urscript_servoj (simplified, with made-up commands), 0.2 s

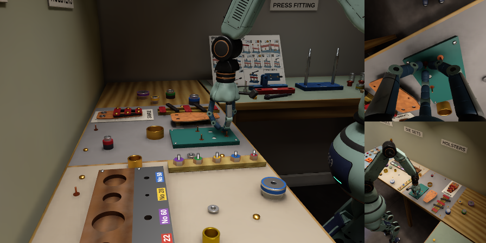R joints 22 27 121 7 25 -78, 368 -157 34, 0 0 -100, 64 77 0, 14, tips 0 -15 146, 13 8 146, -13 8 147. Torso joints 272. Base. Camera 378 782 379, 12 -93 -33, -99 -13 0
servoj([0.3798, 0.4733, 2.1059, 0.1245, 0.4301, -1.3656])
rq_move(230)
set_thumb([0.000, -0.015, 0.146])
set_index([0.013, 0.008, 0.146])
set_middle([-0.013, 0.008, 0.147])
set_torso([0.272])
set_base([0.000, 0.000, 0.0000])

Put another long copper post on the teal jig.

servoj([0.3491, 0.4274, 2.0905, 0.1005, 0.4897, -1.3104])
set_middle([-0.014, 0.008, 0.147])
set_base([0.000, 0.000, 0.0001])
